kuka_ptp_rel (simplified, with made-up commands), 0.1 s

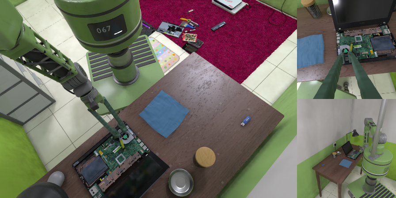R joints 28 73 121 -38 -40 -17, 532 -101 37, 45 21 -87, 42 -91 0, 13. Torso joints 186. Camera 807 23 803, -44 6 -89, 30 95 -9

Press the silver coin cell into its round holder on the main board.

GRIP(12.0)
